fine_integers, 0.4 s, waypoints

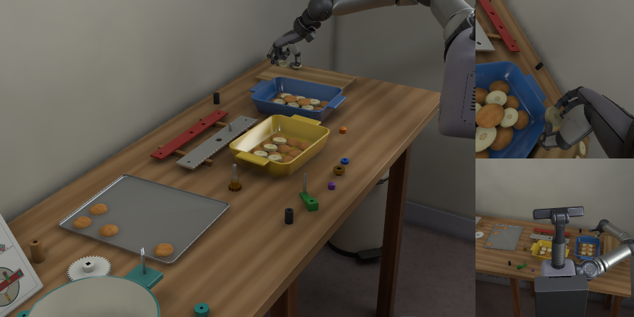R 559 -325 92, 0 0 -100, 100 -7 0, 17, tips 14 17 90, 14 59 91, 6 36 60, -8 34 53. Base. Camera 131 1431 822, 27 -83 -49, -95 -30 -3
55945,-32541,9241,22928,21399,0,1745,1361,1737,9035,1403,5859,9148,565,3624,5989,-818,3372,5322,0,0,0

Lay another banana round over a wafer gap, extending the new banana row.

51864,-15672,9208,19708,24427,5,1552,1351,1819,8987,1392,5620,9070,564,3624,5978,-821,3373,5312,0,-5,0
